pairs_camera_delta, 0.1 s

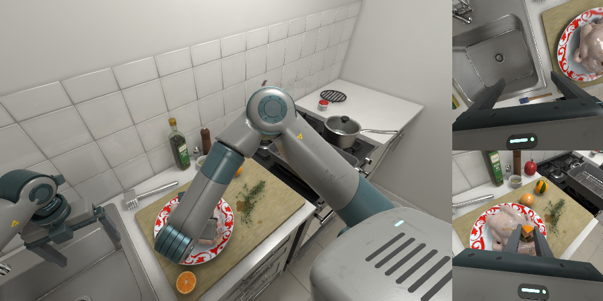R -71 213 702, 14 8 99, 99 6 -14, 32. L -371 268 577, 4 74 67, 88 -35 33, 126. Base. Camera 788, -4 -74 -67

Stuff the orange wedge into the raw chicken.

R: position x=+1 y=+12 z=+12 rotation rx=+0.2 ry=-0.2 rz=+0.2 grip=-2 | L: position x=+0 y=+0 z=+0 rotation rx=+0.0 ry=+0.0 rz=+0.1 | base forward=+0 left=+0 turn_left=+0.0
